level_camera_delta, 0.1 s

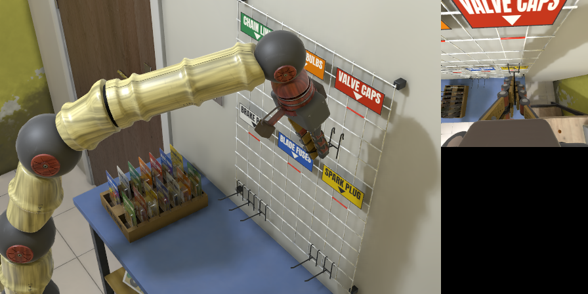R 186 716 863, 35 90 26, 60 0 -80, 2. Base. Camera 1249, -1 64 77, 100 1 0

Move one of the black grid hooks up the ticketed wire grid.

R503465509500500500499 B500500500
